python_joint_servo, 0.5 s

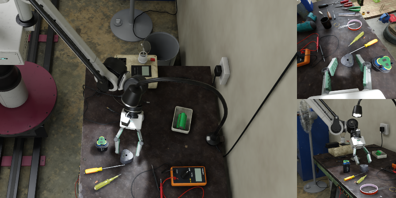R joints -62 56 141 -43 77 76, 550 617 53, 70 -11 -71, -16 -99 0, 62. Torso joints 274. Base. Camera 1056 590 1345, -49 8 -87, 4 100 7
arm.servo_j([-1.078, 0.985, 2.461, -0.755, 1.339, 1.331])
arm.gripper.move(0.062)
torso.move(0.274)
base.move(0.000, 0.000, 0.000)

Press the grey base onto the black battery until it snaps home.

arm.servo_j([-1.074, 1.030, 2.490, -0.751, 1.337, 1.327])
